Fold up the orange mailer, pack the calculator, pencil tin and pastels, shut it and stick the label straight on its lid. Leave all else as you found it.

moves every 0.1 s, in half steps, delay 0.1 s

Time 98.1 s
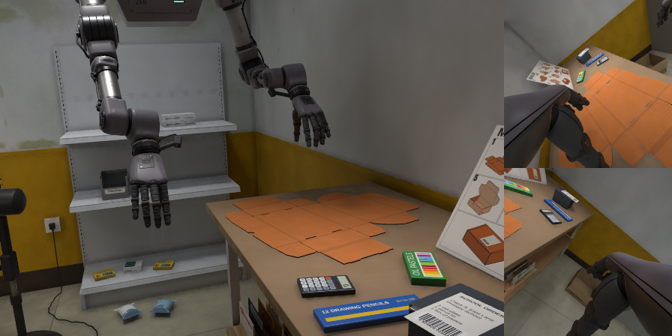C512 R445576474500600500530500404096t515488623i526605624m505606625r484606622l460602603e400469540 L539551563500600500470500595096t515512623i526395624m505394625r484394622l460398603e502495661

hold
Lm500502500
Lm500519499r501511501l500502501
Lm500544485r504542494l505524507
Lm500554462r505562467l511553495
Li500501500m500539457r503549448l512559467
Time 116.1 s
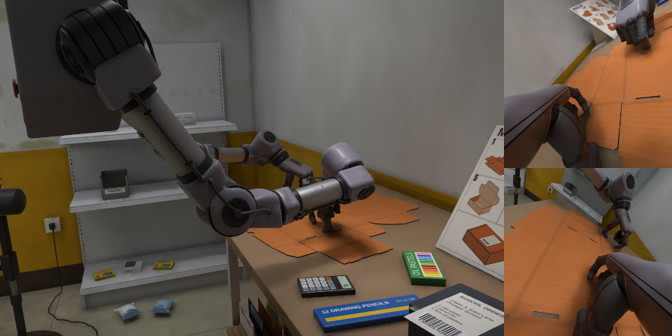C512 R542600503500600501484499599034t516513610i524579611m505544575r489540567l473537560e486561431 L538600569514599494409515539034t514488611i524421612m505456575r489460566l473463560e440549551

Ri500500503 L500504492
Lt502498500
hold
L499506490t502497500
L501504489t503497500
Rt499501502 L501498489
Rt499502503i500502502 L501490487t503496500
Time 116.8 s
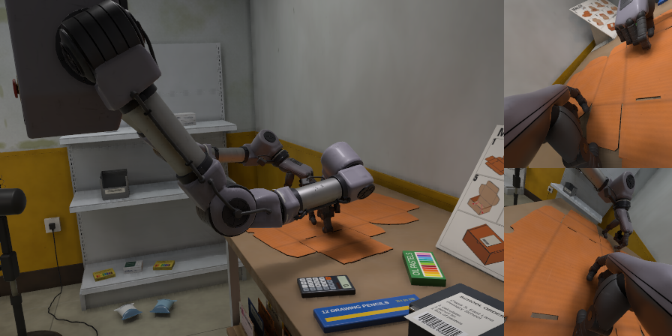C512 R541600503500600501485499599034t516512611i524578612m505544575r489540567l473537560e486561431 L539599569514599495409515540035t514488612i524421612m505456575r489460566l473463560e439549551

L501482487t504496499
L503476487
Ri500502502 L505472482t505495498
L506468477
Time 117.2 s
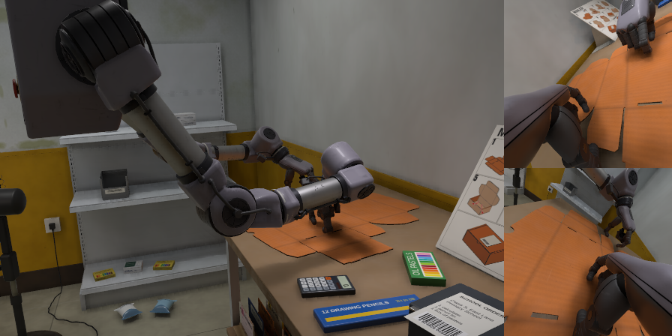C512 R542600503500600500485500599033t516513611i524579612m505544575r489540567l473537560e486561431 L539595568515599495410515540035t513489612i524421612m505456575r489460566l473463560e439550550

L509466473t506494498
Rt499502502i500503502 L511466466
Rt499503502 L517470458t506495499
L519474455
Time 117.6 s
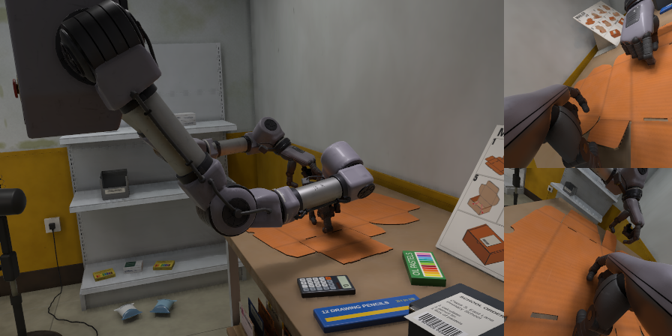C512 R542600503500600500485500599033t516513611i524579612m505544575r489540567l473537560e486561431 L541587564515599495410516540032t516486610i524421612m505456575r489460566l473463560e441549549

Ri500503502 L521484450
L522496446
L525506447t501499501
Rt498501502 L523516450t500500501
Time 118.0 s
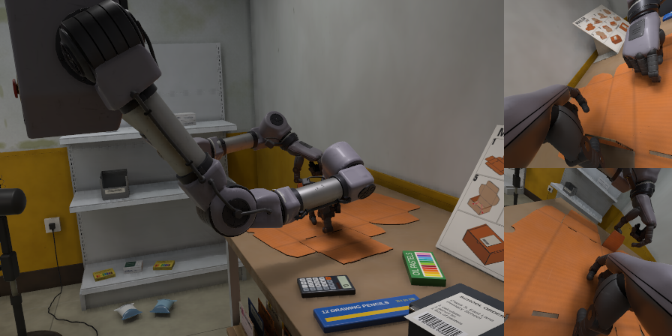C512 R542600502500600500485500599033t516514611i524580612m505544575r489540567l473537560e486561431 L546584554515599494410516540030t519483610i524421612m505456575r489460566l473463560e445550543

L522528452t499501501
L519534455t498501501
L516536462t498502500
L512536470t498502500
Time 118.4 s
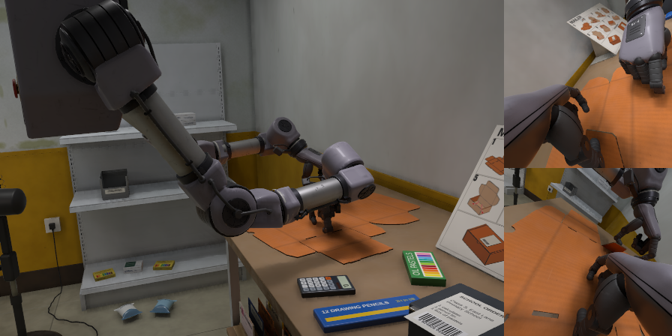C512 R542600502500600500485499599033t516514611i524580612m505544575r489540567l473537560e486561431 L552590544515599494410516539031t517485611i524421612m505456575r489460566l473463560e448550537

L509534479
L504530484t499501500
Rt498500502i500501502 L502520491
L498508494
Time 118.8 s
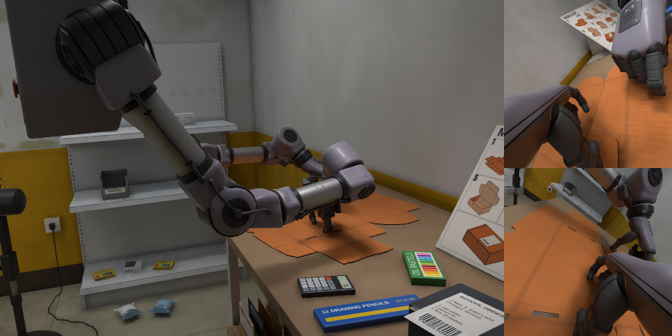C512 R542600502500600501485499599033t516514611i524580612m505544575r489540567l473537560e486561431 L554596540515599494410516539033t516487611i524421612m505456575r489460566l473463560e449549535

Rt498500501 L499474488
L494442477
L476422474
L450424479
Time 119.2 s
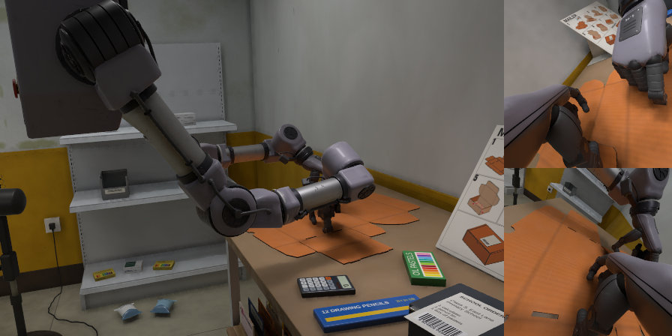C512 R542600502500600501485499599033t516513611i524579612m505544575r489540567l473537560e486561431 L554588537515599494410516539033t515487611i524421612m505456575r489460566l473463560e448552532

L426440494
L409458509
L400480522
Rt497501502 L398494529
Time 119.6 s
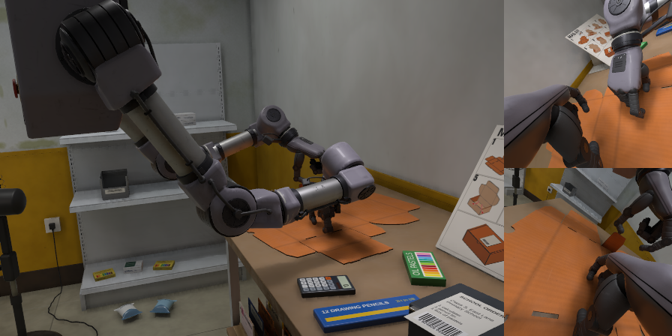C512 R542600502500600501485499599033t516514611i524580612m505544575r489540567l473537560e486561431 L538576537516599494409517539033t515487611i524421612m505456575r489460566l473463560e435560532

L397504531
L396510529
L394520523
Rt497501501 L395528519
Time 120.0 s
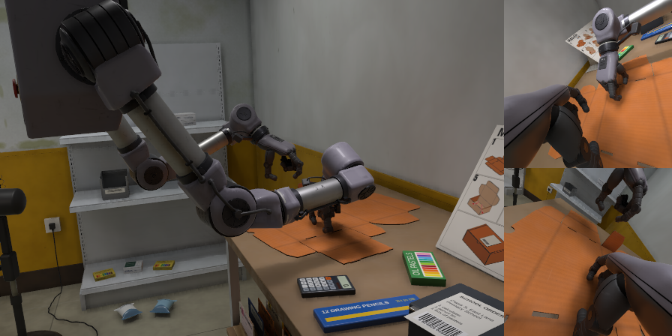C512 R542600502500600501485499599033t516514611i524580612m505544575r489540567l473537560e486561431 L517576542516599494410517539033t515487611i524421612m505456575r489460566l473463560e417566539

L396534515
L397538510
L408550505
L422562503
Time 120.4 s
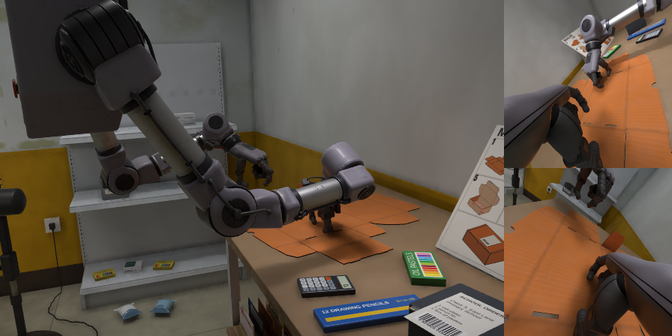C512 R542600502500600501485499599033t515513611i524580612m505544575r489540567l473537560e486561431 L496583545515599494410516539033t515487611i524421612m505456575r489460566l473463560e393567544

L450566500
L476564496
L493552491
L498538492
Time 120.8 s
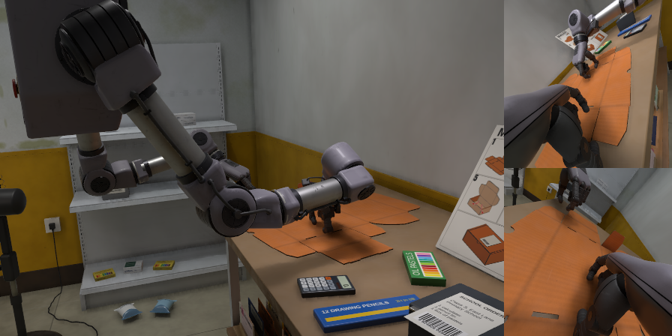C512 R542600502500600501485499599033t515513610i524579612m505544575r489540567l473537560e486561431 L488596545515599494410516539033t515487611i524421612m505456575r489460566l473463560e385568541

Rt498501501 L500520492
L503508489
L504504484
L504502484
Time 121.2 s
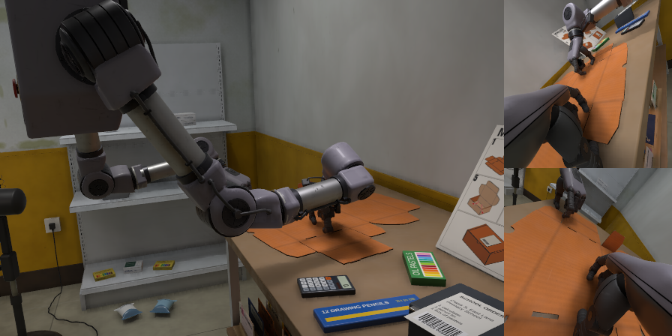C512 R542600502500600501485499599033t515513610i524579612m505544575r489540567l473537560e486561431 L489600543515599494410516539033t515487610i524421612m505456575r489460566l473463560e386569538

hold
L502504491
Lt503498500
Ri500503502 Lt503497500
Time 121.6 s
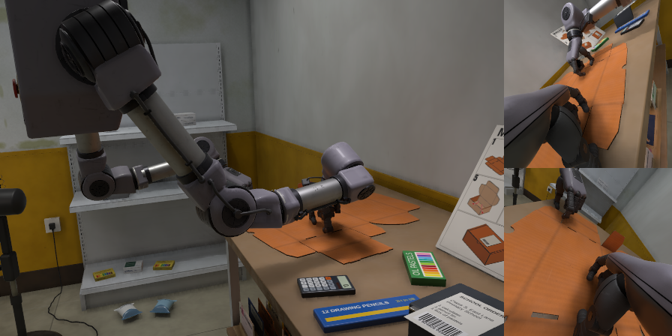C512 R542600503500600501485499599033t515513610i524579612m505544575r489540567l473537560e486561431 L489599542514599495410515540035t513489611i524421612m505456575r489460566l473463560e386570537

L500504492t504497500
Rt498502501 L500498492t504496500
L500490492t505496500
Ri500503503 L501480489498500499500
Rt499502501i500503503 L503472489t504495499
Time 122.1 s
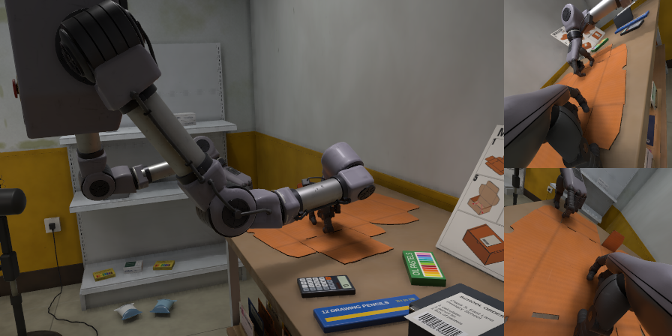C512 R542600502500600501485499599033t515513610i524579612m505544575r489540567l473537560e486561431 L489598542514599494410515540036t515489612i524421612m505456575r489460566l473463560e386570537

L506468486500502500500t504494498
Ri500504503 L507466481
Rt500502501 L511462474498502499500t504493497
Ri500505503 L514464469498502499500
